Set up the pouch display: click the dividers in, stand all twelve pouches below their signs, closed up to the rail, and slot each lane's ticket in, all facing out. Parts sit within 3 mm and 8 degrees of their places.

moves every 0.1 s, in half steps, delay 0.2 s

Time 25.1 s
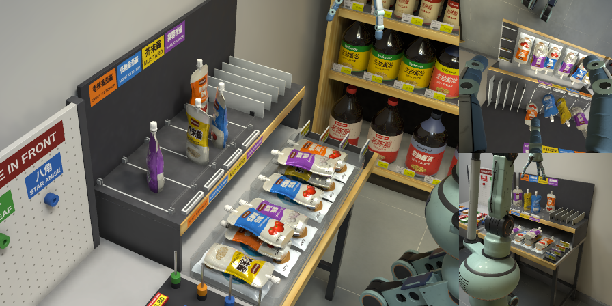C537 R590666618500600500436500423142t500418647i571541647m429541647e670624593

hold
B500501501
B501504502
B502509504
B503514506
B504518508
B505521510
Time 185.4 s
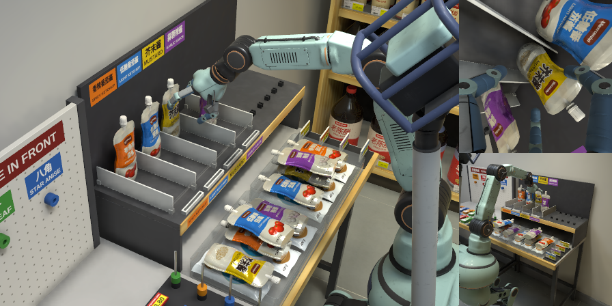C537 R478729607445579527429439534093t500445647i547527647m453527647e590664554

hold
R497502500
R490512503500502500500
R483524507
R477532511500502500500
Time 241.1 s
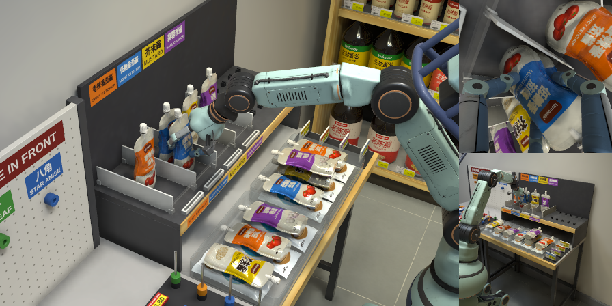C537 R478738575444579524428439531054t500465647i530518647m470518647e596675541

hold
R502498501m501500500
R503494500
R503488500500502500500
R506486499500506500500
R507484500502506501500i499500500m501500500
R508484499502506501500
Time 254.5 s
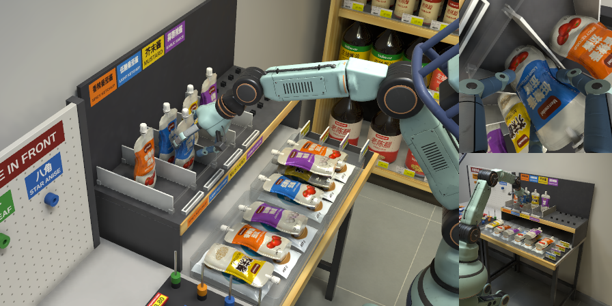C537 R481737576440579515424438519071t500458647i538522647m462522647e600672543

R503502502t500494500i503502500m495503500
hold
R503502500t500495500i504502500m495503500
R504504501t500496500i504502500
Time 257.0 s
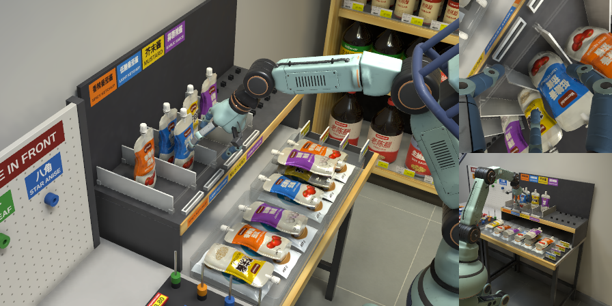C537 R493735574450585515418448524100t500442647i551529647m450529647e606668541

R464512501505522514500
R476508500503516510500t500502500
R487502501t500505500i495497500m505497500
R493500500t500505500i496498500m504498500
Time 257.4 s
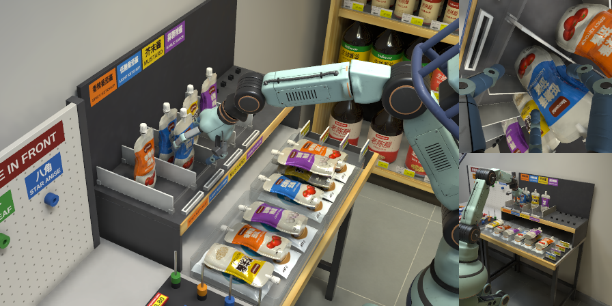C537 R484738575446580526428440535100t500442647i551529647m450529647e601671540

R496498502i496498500
Ri497498500m503498500
R499498502t500501500i496498500m503498500
R497498500t500502500i496498500m504498500
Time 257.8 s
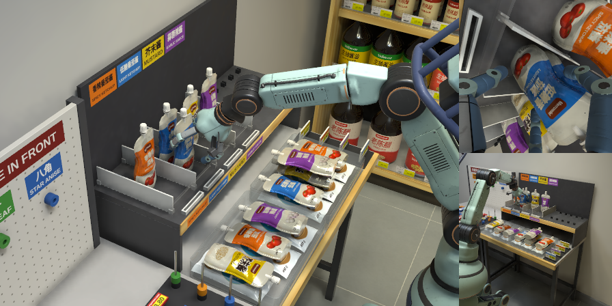C537 R483738575446579528430439536091t500447647i547527647m453527647e600672540

R497498500t500504500i496498500m504498500
R499498502t500505500i496498500m504498500
R499498502t500505500i496498500m504498500
R499498502t500505500i496498500m504498500
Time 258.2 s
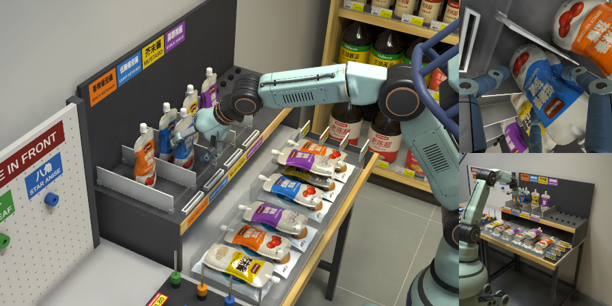C537 R482738575445579528430439536083t500450647i542524647m458524647e599672540

R497498500t500505500i496497500m504497500
R497498500t500505500i496497500m504497500
R497498500t500505500i496497500m504497500
R499498502t500505500i495498500m505498500
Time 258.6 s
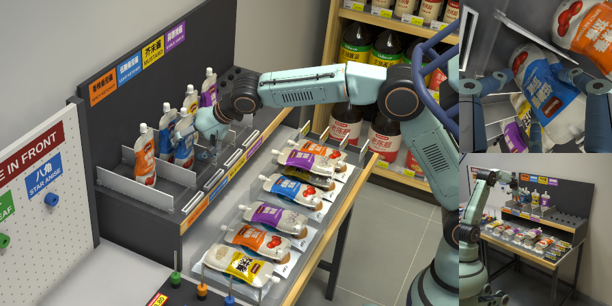C537 R482737575445579528430439536072t500456647i538522647m462522647e599672540

R498498503t500505500i495498500m505498500
Rt500505500i495498500m505498500
R497498500t500505500i495498500m505498500
R497498500t500504500i495498500m505497500
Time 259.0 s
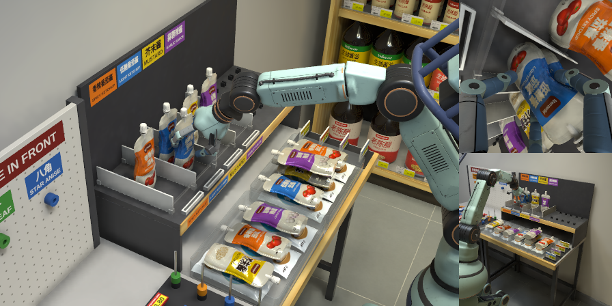C537 R481737576445579528430439536062t500462647i535519647m466519647e599673540

Rt500502500i496499499m504498499
Rt500505499i491496498m509496498
Rt500502500i495499499m504499499
Rt500506499i490496498m509496498
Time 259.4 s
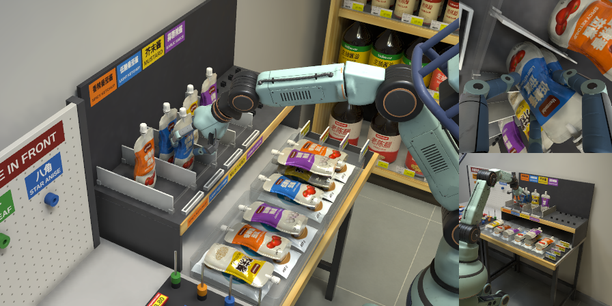C537 R481736576445579528430439536056t500466647i533518647m468517647e598673540

Rt500498500i497500500m502500500
Ri497500500
R500498500i497501500
R500496500m502501500
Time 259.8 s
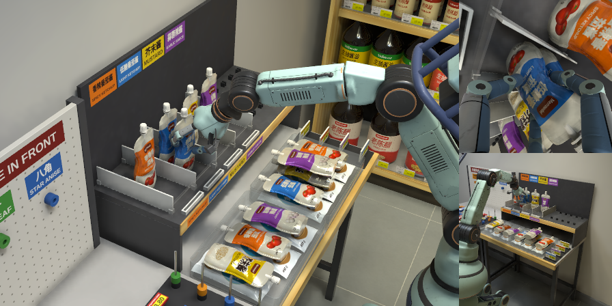C537 R481736576445579528430439536050t500469646i531516647m470516647e598673540

R500492500i495500499m503500500
R500486500
R500482500i494500499m504500500
R498482499502502501500m505500499
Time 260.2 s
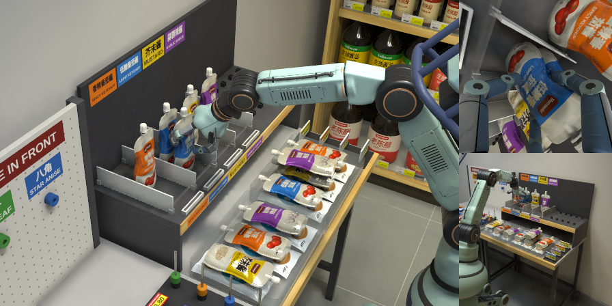C537 R481736576446579528429439536053t500467646i531517647m469517647e598673540

R498482499i494500499
R498486499m505501499
R498488499m505501499
Ri494501499
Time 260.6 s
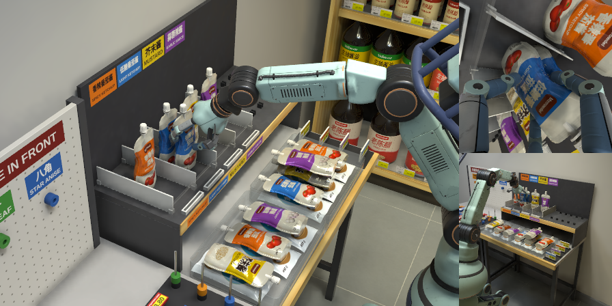C537 R481732576446579529430438536051t500467646i530516647m470516647e599673540

Ri494501498
hold
Ri495501498
hold
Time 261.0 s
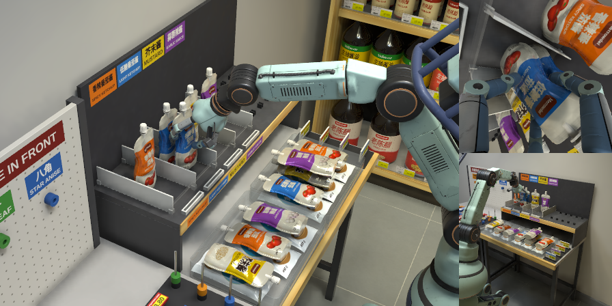C537 R480731576445579529430438536050t500467646i528516647m471517647e598673540

hold
Ri497501499m504500499
hold
hold
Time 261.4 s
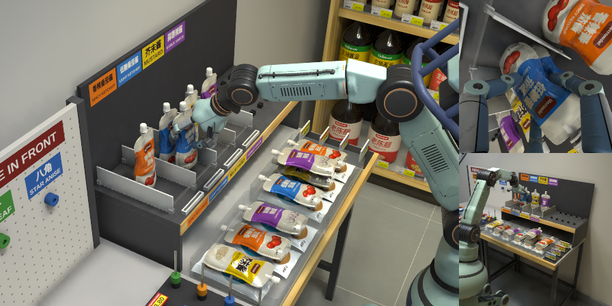C537 R480731576445579529430438536049t500467646i527516646m471517647e598673540

hold
hold
Ri497501500
hold
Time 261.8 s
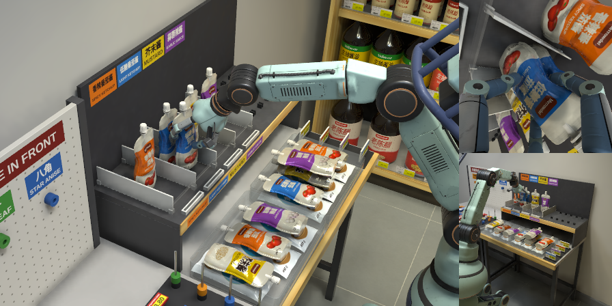C537 R480731576445579529430438536050t500467646i528517646m472516646e598673540

hold
hold
hold
hold
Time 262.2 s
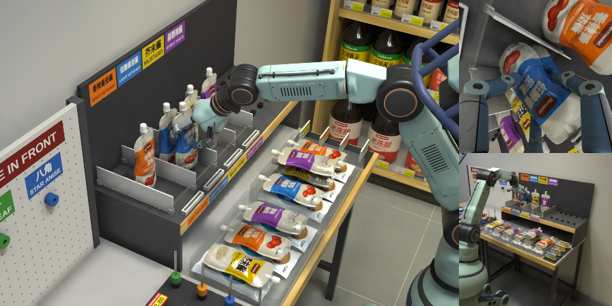C537 R480731576445579529430438536050t500467646i529517647m472516646e598673540

Ri496500499
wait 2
R498500499500498500500
R496500499500496500500m503500500
R494504498499494502500
R494510498500492500500i496499500
R496514499500494500500
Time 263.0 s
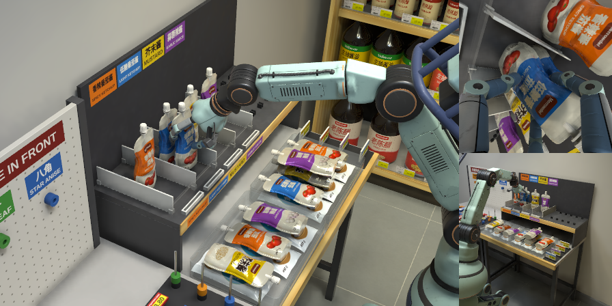C537 R480731575445579528430438535050t500467646i529517647m472516646e598673540

R497516500m502501499
R500516500i496500499
R501512498
R501506498
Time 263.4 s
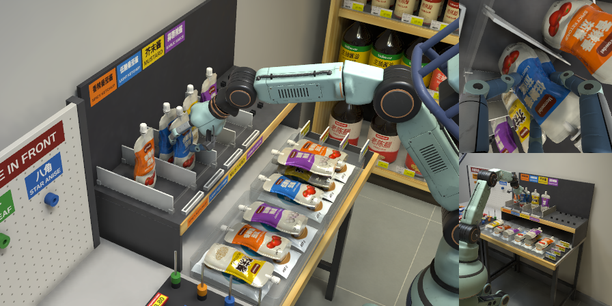C537 R479735575444579525428438533050t500467646i529516647m472516647e597674541

Rm503500500
R500502500i498500499
hold
hold
Ri498500499
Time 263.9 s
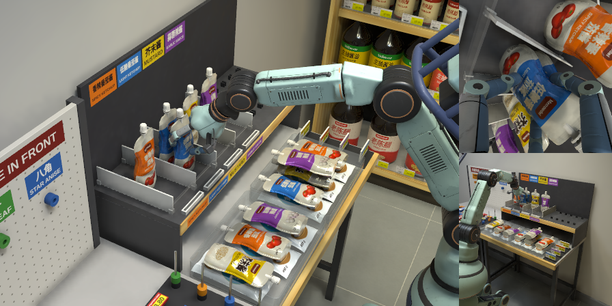C537 R479736575444579526428438533050t500467646i528517646m471517647e597674541

hold
Rm503499500
Ri498499500
hold
Ri499499500
hold
Rm503498499
hold
hold
Ri498500500
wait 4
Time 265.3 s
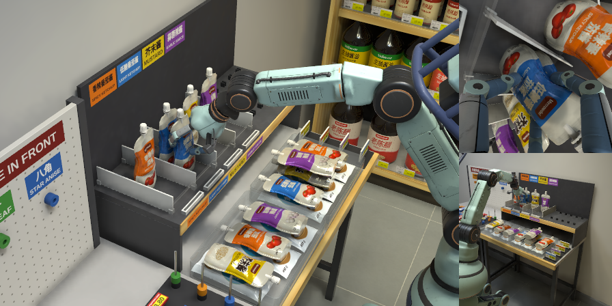C537 R479736575444579526428438533050t500467646i529517647m472516646e597674541

R500496500
R500492500i497499500
R499488502500498500500m502500500
R497486500
R496490499500496500500
R497496498500496500500i497501499m502501499
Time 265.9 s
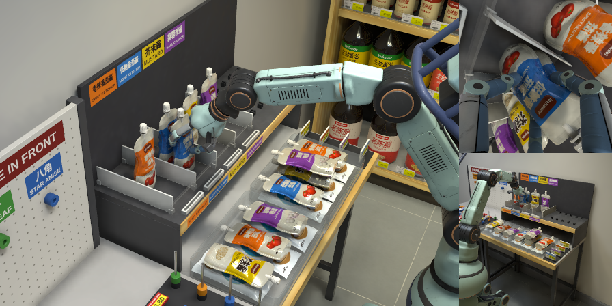C537 R479735575444579525428438532050t500467646i529516647m472515647e597674541

R498504499500496500500
R500510500
R500510500
R500506500i497502499
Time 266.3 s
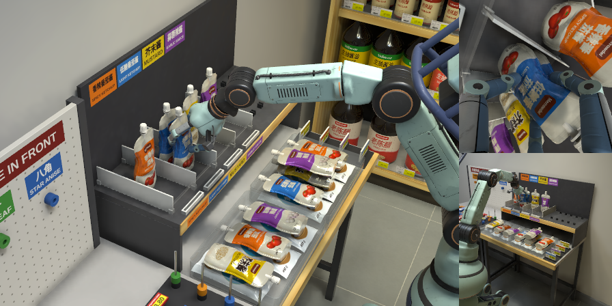C537 R478735575443579524427438530050t500467646i529515647m471516646e597674541

R500504500
hold
hold
Rm503500500
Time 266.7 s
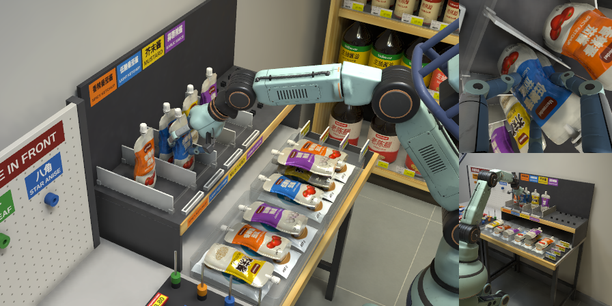C537 R478736575443579523427438530050t500467646i528517646m471517646e597674541

Ri498500500
Ri498499500
hold
hold
hold
hold
Rm503499500
hold
Ri498499500
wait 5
Rm502499499
Ri497499499
R500500500
R500496500m502499500
R503492500502500501500
R504490498504500505500
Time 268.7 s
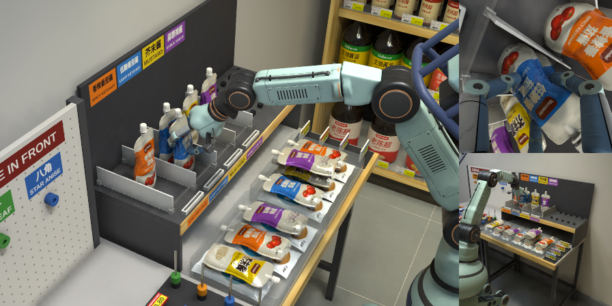C537 R478736575443579523427438530050t500467646i528516646m472516646e597674541

R504490498503500510500
R503492500505500514500
R503496500507500515500i497501500
R501498498505500514500m502501500
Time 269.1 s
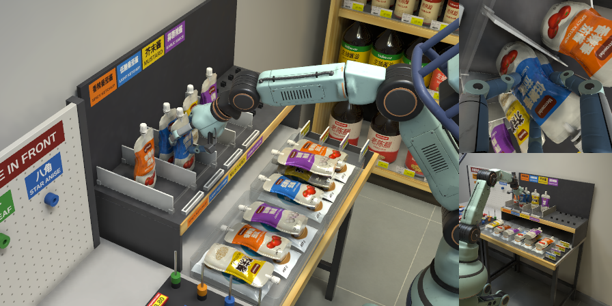C537 R478735575439575525430434529049t500467646i529515646m471515647e599673540

R501498498505500511500
R501498498504500508500
R501498498503500507500i497502499m502502499
Rm503502499
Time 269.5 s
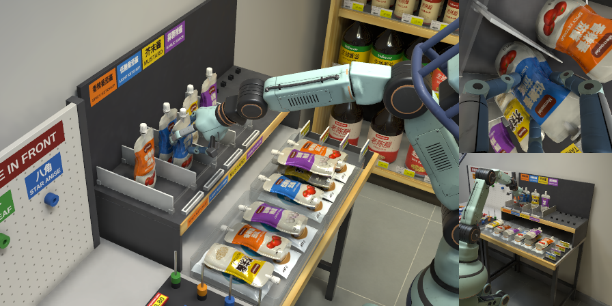C537 R478734575433569528437427526050t500467646i529515647m471515647e602670540

hold
hold
Rt500500501
hold
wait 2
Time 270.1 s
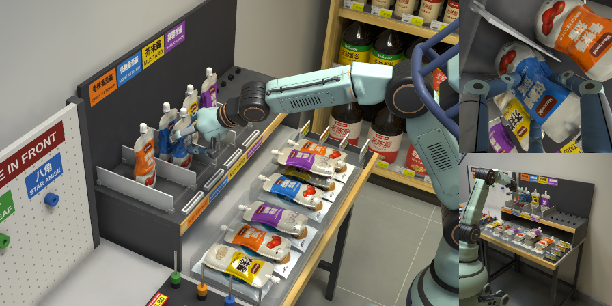C537 R478734575431567528438426526050t500467647i529516646m471516647e603670539

hold
hold
Ri497502500
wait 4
Rt500500499
Ri497500499
hold
Rm502502500
hold
R503498500
R504498498
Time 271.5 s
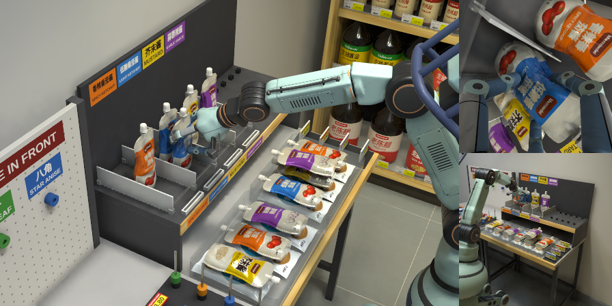C537 R478734575431567528438426526050t500467646i528517647m472517647e603670539

R506500499
R506504499m502501499
R504506498
R504510498t500500501
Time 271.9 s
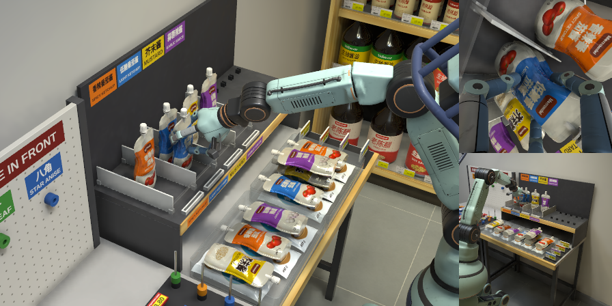C537 R479734574431567528438426526050t500467646i528517647m471517647e603670539

R503510500m502500500
R500508500
R500506500
Ri498499500
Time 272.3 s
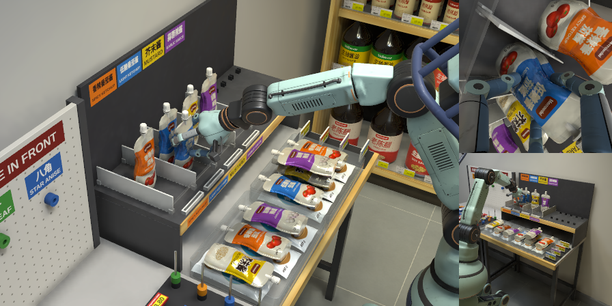C537 R479736574431567528438425526051t500467647i528517646m471517646e603670539

hold
Ri499498500
Rm503498500
hold
Ri498498500
Rm503498499
hold
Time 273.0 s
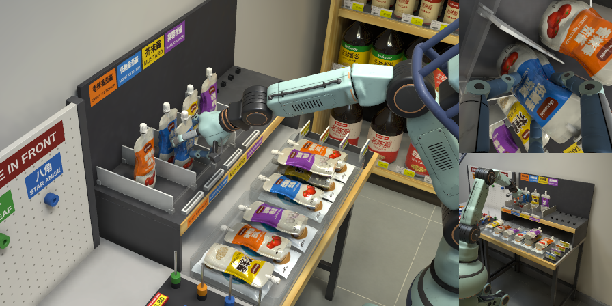C537 R479737574431567528438426526050t500467647i529517647m472517647e603670539

hold
Ri498498499
hold
Rt500500499
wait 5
Rm502499500
hold
Rm501498500
Rt500498501i500501500m500499500
Rt500496501i503502500m497501500
Ri504502499m497502499
Ri503502500m497502499
hold
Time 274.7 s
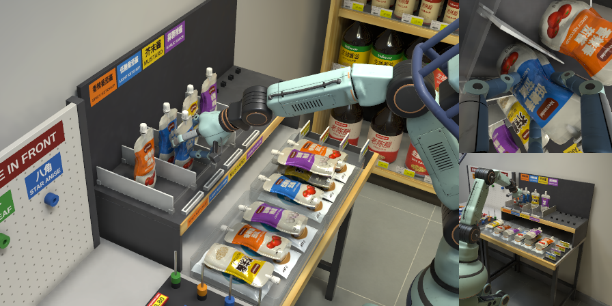C537 R479737574431567528438426526053t500465647i530517647m470517647e603670539

Rt500496500i504503500m496503500
hold
R499500502i502501500m497503500
hold
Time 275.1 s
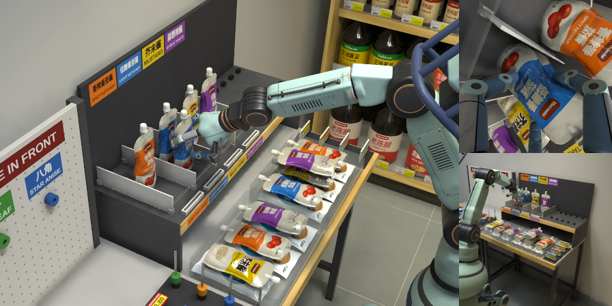C537 R479737574431567528438426526061t500462647i533519646m466519646e603670539

Rt500497499i502501500m497503500
Rm497503500
Rt500498500
Rt500498500i502501500m498502500
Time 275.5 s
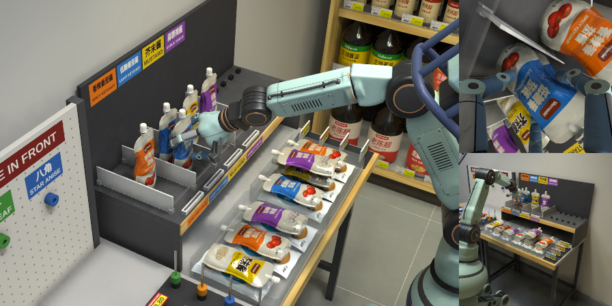C537 R479737575431567528438426526068t500459647i536521646m463521646e603670539

R500502500t500497500i503502500m497502500
R502504501t500498500i502501500
R503504502t500495500i504503500m496502500
R505504504t500498500i502501500m500500501
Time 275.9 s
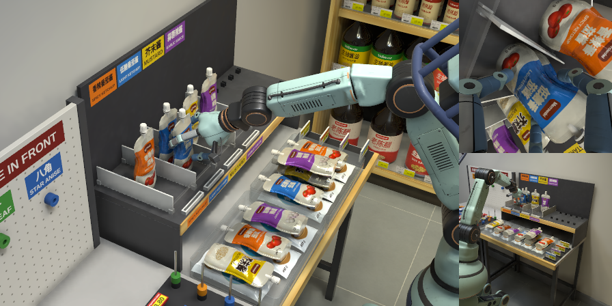C537 R479737574431567528438426526076t500455646i539522646m459524646e603670539

R503504502t500494500i506503500m497501500
R503504502t500498500i502501500m500499500
R504504501t500493500i506503500m495502500
R504504501t500499500i501501500m499500500
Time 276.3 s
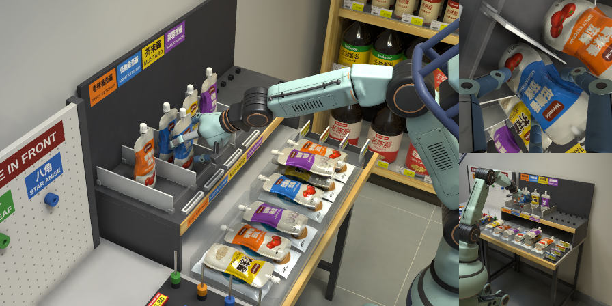C537 R480738575431567528438426526083t500450646i543525646m457525647e603670540

R503504502t500495500i505503500m495503500
R503504502
R506500502498500496500
R508496499495500489500
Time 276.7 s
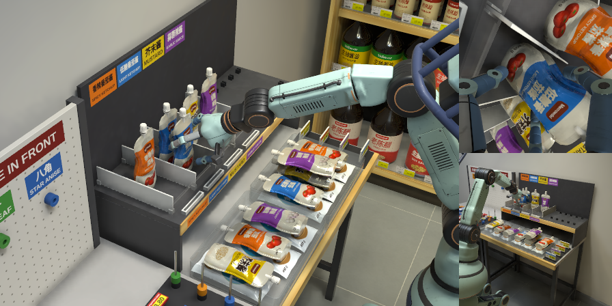C537 R481739575431567528438426526092t500446646i546527646m453527647e604669540

R512492497493500483500t500499500
R515492493490500476500
R519488491488500472500
R520486490488500472500
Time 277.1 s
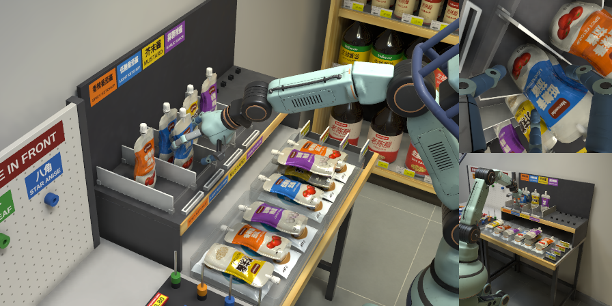C537 R483739575438574526432433528096t500444646i548528646m451528646e604670540

R525482489489500475500
R529476487489500477500
R528474488492500480500
R521480491494500484500
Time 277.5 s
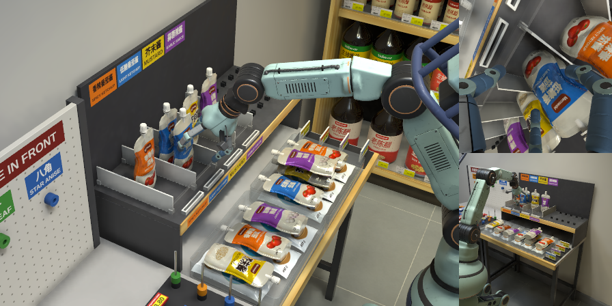C537 R489735572454587519420450533096t500444646i548528646m451528646e601671540

R512490494
R504498498498500496500
hold
hold
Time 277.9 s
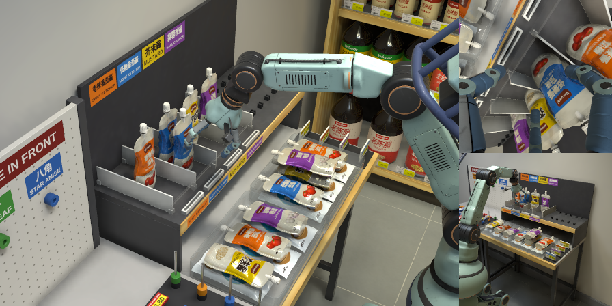C537 R493732571462591516416459535096t500444646i548528646m451528646e601671540

hold
hold
R499500502497500493500t500498500i503501500m498502500
R501504498492502484500
R515524486485504472500t500498500i502501500m498501500
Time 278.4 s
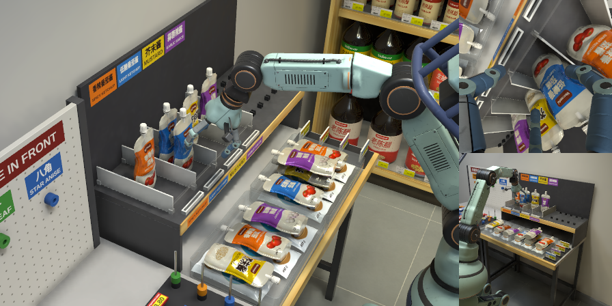C537 R493732571463592515415460535096t500444646i548528646m451528646e600672540

R533548472480506463500
R549568459479508458500
R561580453479506458500
R566586446479506458500
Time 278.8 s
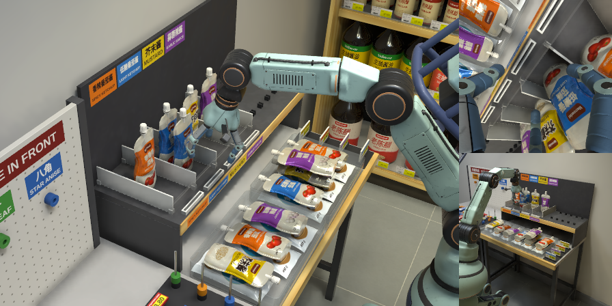C537 R497737567481598507411480540101t500441647i551529646m449529647e593678542

R567586448479506458500
R565588448479506458500
R563586450478506459500
R559578456480506463500
